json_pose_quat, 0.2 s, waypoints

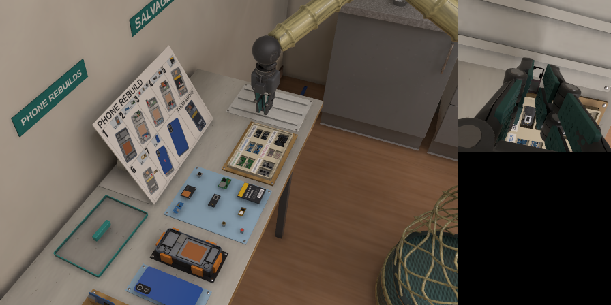R 844 -101 920, -2 -9 -100, -96 27 -1, 15. Base. Camera 719 1119 1904, 14 -70 -70, -98 -20 0
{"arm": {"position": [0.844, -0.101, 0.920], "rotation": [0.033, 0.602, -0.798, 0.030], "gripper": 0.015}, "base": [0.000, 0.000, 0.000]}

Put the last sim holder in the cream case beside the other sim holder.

{"arm": {"position": [0.826, -0.054, 0.920], "rotation": [0.024, 0.609, -0.793, 0.020], "gripper": 0.011}}
